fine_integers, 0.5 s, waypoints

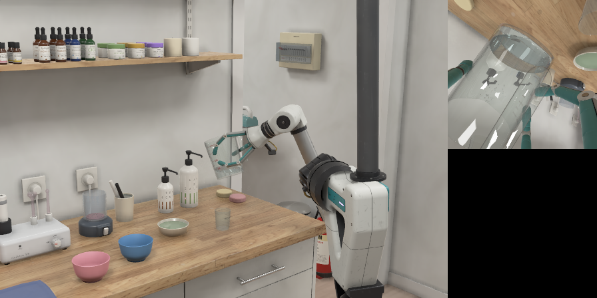R 252 -668 238, 67 -50 -55, 63 77 7, 88, tips 0 -95 198, 14 21 196, -22 21 198. Base. Camera 593 1285 730, -17 -96 -23, -98 17 1
25241,-66816,23804,7649,20351,-3214,8765,0,-9473,19765,1415,2111,19649,-2178,2140,19753,0,0,0

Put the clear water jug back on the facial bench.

14729,-70842,21950,7259,19373,-3937,7310,100,-4373,20465,1142,-1843,18747,-1687,-1359,19052,-4,-17,3
